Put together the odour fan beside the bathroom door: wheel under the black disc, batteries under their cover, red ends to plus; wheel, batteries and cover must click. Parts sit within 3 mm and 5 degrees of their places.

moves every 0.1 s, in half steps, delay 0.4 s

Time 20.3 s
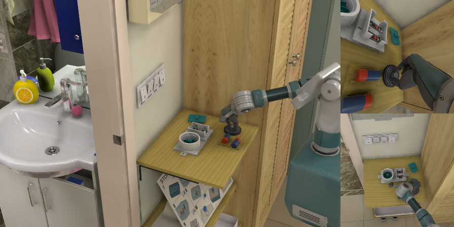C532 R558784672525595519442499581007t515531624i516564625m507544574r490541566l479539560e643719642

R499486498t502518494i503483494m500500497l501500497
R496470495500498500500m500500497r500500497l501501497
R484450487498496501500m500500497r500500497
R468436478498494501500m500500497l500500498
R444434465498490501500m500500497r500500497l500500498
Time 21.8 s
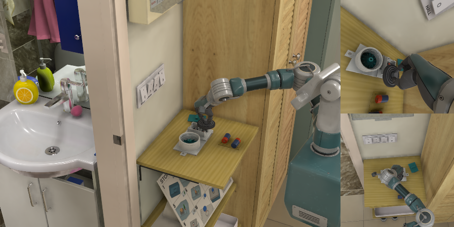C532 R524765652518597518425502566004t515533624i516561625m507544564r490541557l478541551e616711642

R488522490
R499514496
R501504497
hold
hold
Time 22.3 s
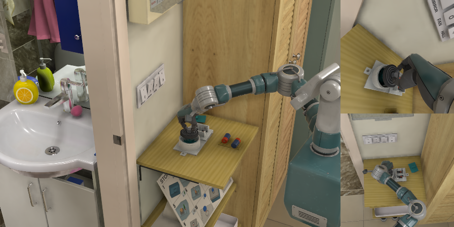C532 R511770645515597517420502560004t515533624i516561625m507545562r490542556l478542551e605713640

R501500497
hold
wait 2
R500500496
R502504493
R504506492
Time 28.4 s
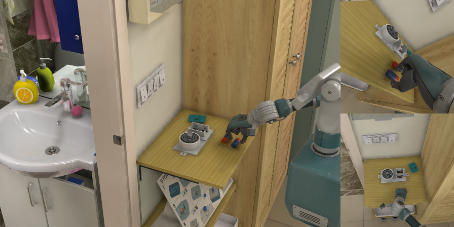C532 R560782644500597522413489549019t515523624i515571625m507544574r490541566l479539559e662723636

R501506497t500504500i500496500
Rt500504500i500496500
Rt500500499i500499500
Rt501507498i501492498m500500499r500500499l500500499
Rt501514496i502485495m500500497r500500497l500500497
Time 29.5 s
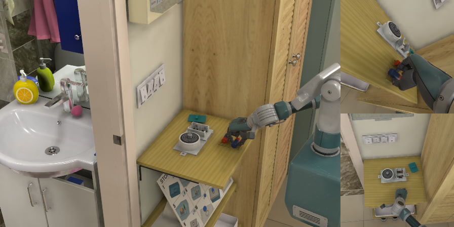C532 R560784645500597522413489549008t515530624i516564625m507544571r490540563l479539557e661723636

R418450543494496502500
R409464549492496503500m500500497r499501497l500501498
R407478547492496503500
R407490549492496503500
R408500547494496502500m500501498r500501499l500501499
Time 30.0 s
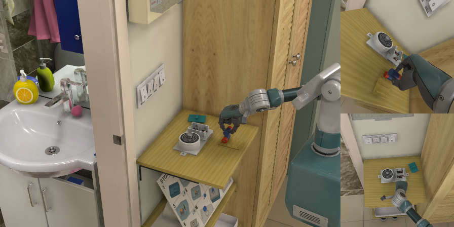C532 R547771652498598519412489547008t515530624i516564625m507544566r491540559l479540553e651719640

R422512542495496504500e423496505
R439522531497498503500
R465524520
R485522506
R498514501500500500500
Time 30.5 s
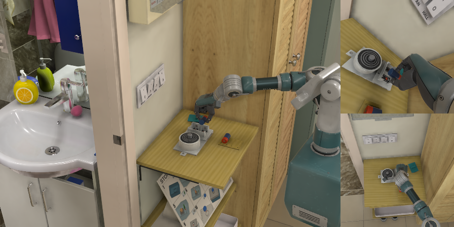C532 R523769664496599511411491544009t515530624i516564625m507545563r490542556l478542551e629716643

R501506497
hold
R500500496501500502500
hold
hold
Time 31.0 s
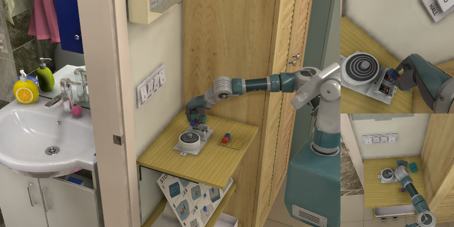C532 R518774667495599510411491544009t515530624i516564625m507545562r490542556l478542551e624717643

hold
R500500496
R500500494
R497502492
R498504494
R502504499
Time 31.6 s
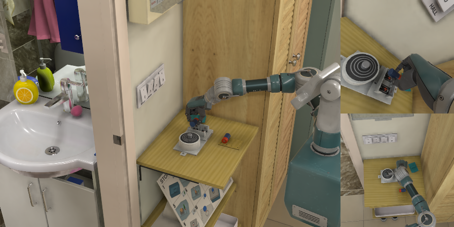C532 R517774667494599510411491544009t515530624i516564625m507545562r490542556l478542551e624717643

R505504502
R506504504
R503506503
R499506498502500499500
R499510496507500495500
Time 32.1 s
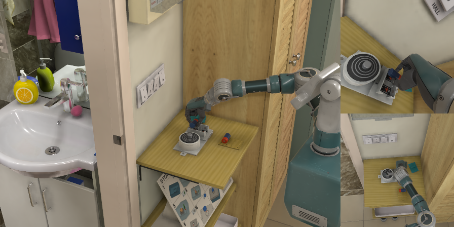C532 R517775667495599510411491544009t515530624i516564625m507545562r490542556l478542551e624718643

R499510492512500493500
R498510490516500492500
R496508489517500494500
R497508491511500496500
R500508494
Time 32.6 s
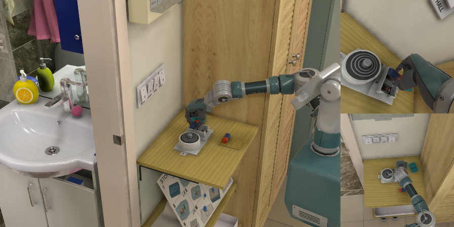C532 R517778667497599514411491544009t516530624i516564625m507545562r490542556l478542551e623718643

R500510496
R500512496
R500512496
R500516496
R500520496
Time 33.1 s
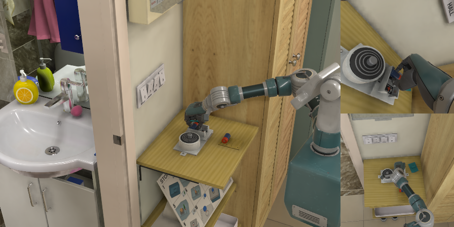C532 R517780667501598522410491544009t515531624i516564625m507545562r490542556l478542551e621719643

R500522496
R501518497
R503520497t505518494r500501499
R501524497499498498500
hold
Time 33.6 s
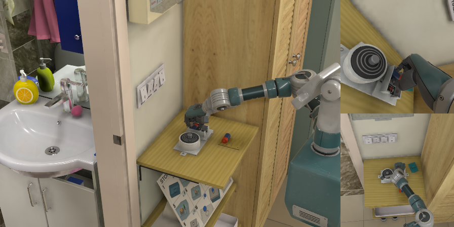C532 R517782667500597522410490543009t514530624i516564625m507545562r490542556l478542551e620720643

R499500498499500498500t503518495
R501500497
hold
hold
hold
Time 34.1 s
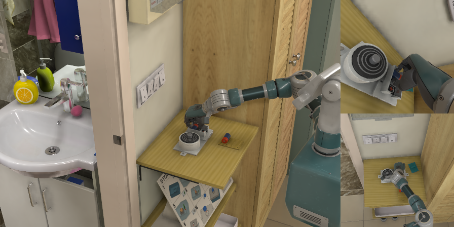C532 R517782667500597523410490543009t514530623i515563625m507545562r490543556l478542551e620720643

hold
R502502493t501512497i501490497
R502500493t500502500i500498500
R502498493t500499500i500501500
R502496495t501498500
Rt501498500i501501500
Rt501497500i501501500
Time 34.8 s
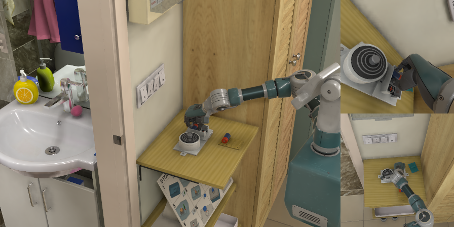C532 R517782666500597523410490543010t514530624i515564625m507545562r490543556l478542551e620720643

R501496497t500496500i500503500
Ri500503499
Ri500501500m500500501r500500501
Ri500501500m500499505r500497503l500499501
Rt501499500m500499506r500498506l501498505
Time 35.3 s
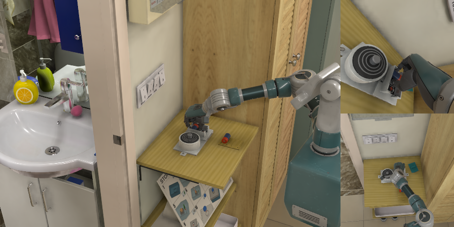C532 R517782666500597522410491543015t514526624i516567625m507545562r490543556l478542551e621719643

R501498497m499500506r500499504l500498504
Ri500501500m499500506r500500506l500499503
Rm500500505l501498503
R501498497m500499504r500500504l501499503
Ri499500500m500500502
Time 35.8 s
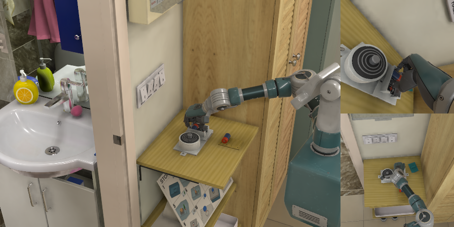C532 R517782666500597522410491543018t515524624i516569625m507544568r490540561l479540555e621719643

R501492497
R501480497m500500501l500500501
R501466497
R502456495
R519456489t500499500l500501501
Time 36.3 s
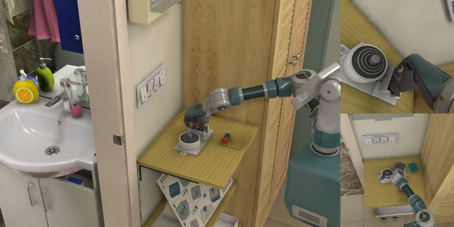C532 R517781666501597522410491543018t515524624i515571625m506544574r490540565l479538558e621719643

R543462478
R569474468
R586486462502498499500
R593498457
R592508455502500499500
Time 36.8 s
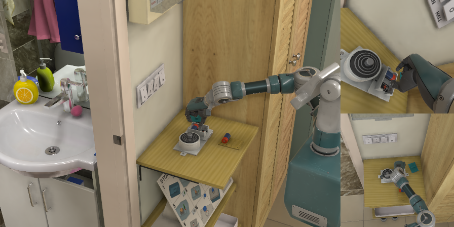C532 R521772664500597523410490543019t515523624i515571625m506543574r490540566l479539559e626716643

R581518459501500502500
R565530469
R544532480
R521530488
R506520493
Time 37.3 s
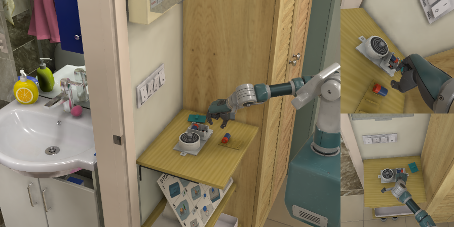C532 R544772654499597525410489542019t515523624i515571625m506543574r490540566l479539559e649719640

R500510496
R499502498502500499500
R501500497
hold
hold
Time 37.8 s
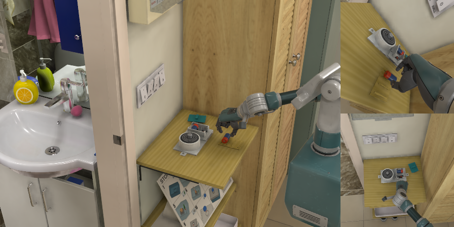C532 R550778652500597524410489542019t515523624i515571625m506543574r490540566l479539559e654721639

hold
R500504500
R502512499499498503500
R502518499
R503518501t500502500i500497500
R502516499t500504500i500495500
R501514497i500495500
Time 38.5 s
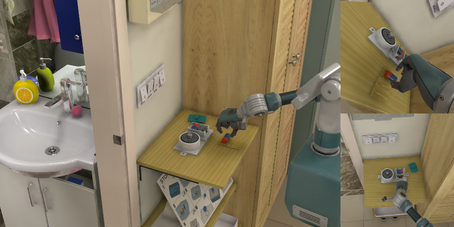C532 R550779652500597525410489542019t515523624i515571625m506543574r490540566l479539559e654722639

R500510496t500504500i500495500
R499506498t500503500i500495500
Rt500503500i500499500
Rt500503501
Rt500502500i501495499
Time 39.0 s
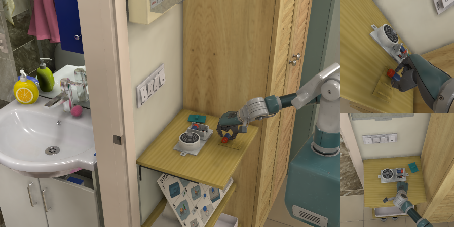C532 R550784653499597524410488541013t515526624i515566625m506543574r490540566l479539559e654723639

Rt501509497i502487496m500500498r500500498l500500498
R501498497t501516495i503480494m500500497r500500497
R501488497501504502500t502518494i503480493m500500497l501500497
R499476498500510504500m500500497r500500497
R494466500498520507500t502518494m500500497r500500497l501501498e494490500
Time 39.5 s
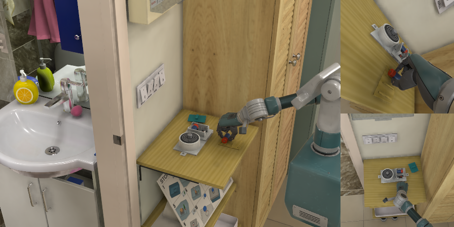C532 R550784653498597524410488541010t515529625i515564626m506543574r490540566l479539559e654723639

R490464502498532511500m500500497l500500498e484488504
R488468502497544514500m500500497r500500497l500500498
R486472503495552517500
R482474504493562522500m500500497r500501497l500501498
R481474505492572524500
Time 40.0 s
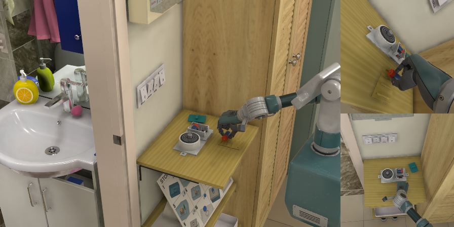C532 R550779653498597523415486551008t515529624i515562625m506544569r490540561l479540556e653721639

R479478506490582525500m500500497l500501498e419494513
R477480508488588526500r499501498e410492510
R476482509486592526500e406494505
R476486509484592525500m500501498r499501499l500501499
R476488509482594526500
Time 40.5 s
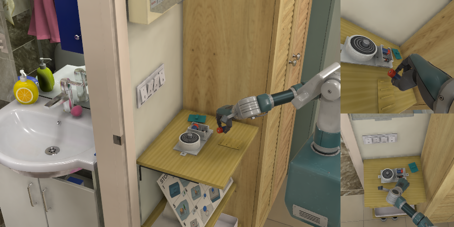C532 R545773655492598519457479588008t515530624i515562625m507544565r491541558l479540553e638720643

R477490508479594525500
R477494508479592523500e425478487
R477496508476590522500e430448483
R478492510477590519500e439442480
R480496510477586517500e446460480
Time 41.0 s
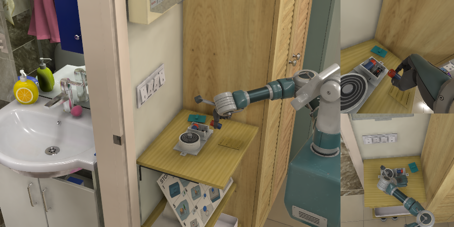C532 R538770658483598514540493591009t515530624i515562625m507545562r490542556l478542551e616720643

R482500509477578517500e454490485
R483500506478570515500
R487502505479562512500
R486504503481556511500
R490506502484548508500
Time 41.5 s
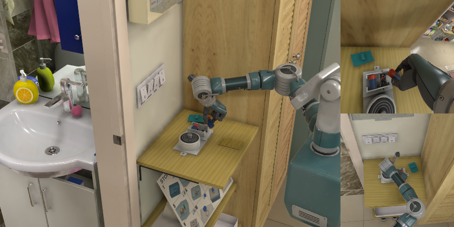C532 R532769660476597509592520534009t515530624i515562625m507545562r490542556l478542551e600710638

R492506501486540507500
R494506500488530507500
R494506500491524505500
R497510499494514502500
R499510498498508501500
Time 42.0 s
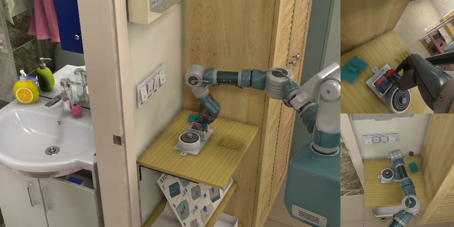C532 R528771662471595505593530480009t515530624i515562625m507545562r490542556l478542551e594715636

R501508497
hold
R501500497
hold
hold
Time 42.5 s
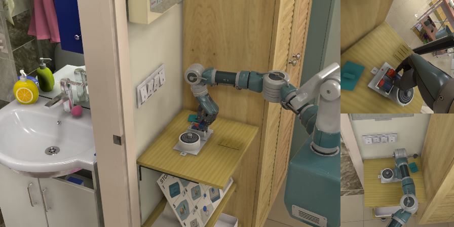C532 R527773663469595504588530463009t515530624i515562625m507545562r490542556l478542551e593717636

hold
hold
hold
R502498493
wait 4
R500500496
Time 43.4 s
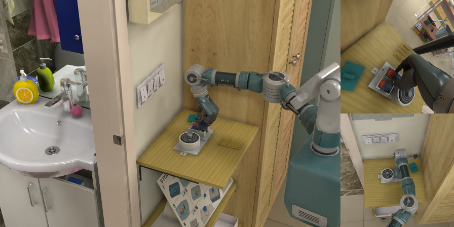C532 R527774662469595504588530463009t515530624i515562625m507545562r490542556l478542551e593717636

R500504496
R500504496
R500504494
R497504491
R496504489
R499506492
R500510494496500501500
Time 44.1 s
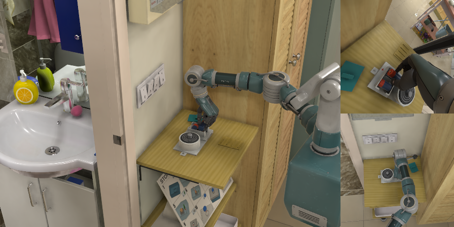C532 R527775662469595504588531463009t515530624i515562625m507545562r490542556l478542551e593718636

R501512497491500505500
R502512499488498507500
R503512501486498507500
R503512501486500507500
R503512501489500506500
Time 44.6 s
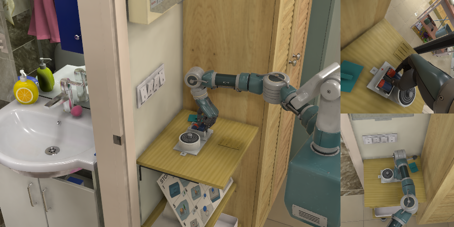C532 R527777662468595502587531462009t517529624i515562625m507545562r490542556l478542551e593719636

R504512499494500502500
R503510497
R500510496
R500514496
R500516496i503483494r500501500
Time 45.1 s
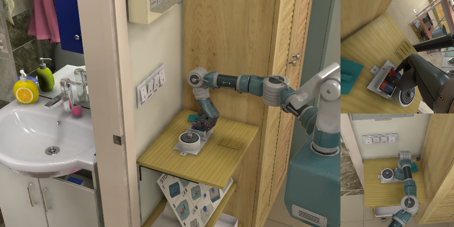C532 R527780663463593493586531460009t516529624i515562625m507545562r490542556l478542551e593722636

R500520496
R500522496
R500522496
R500520496
R500524496i502485495
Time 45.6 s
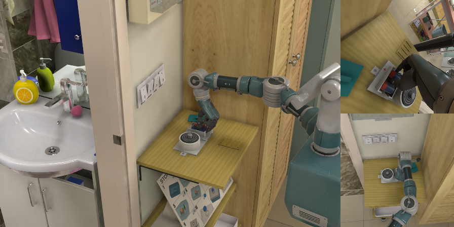C532 R527781662462592493586532459010t516528624i516561625m507545562r490543556l478542551e593723636

R499498498i503484494
hold
hold
Rt501518495i503482494
hold
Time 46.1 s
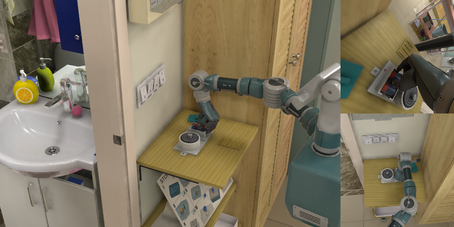C532 R527782662463592493586531459010t516527624i516560624m507545562r490543556l478542551e593723636

hold
R503500497t500511497i501488496
R505498496t500502499i500498499
R505496496t500499500i500501500
R505494496t500499500i500502500
Rt500499500i500503500
Rt500499500i500503500
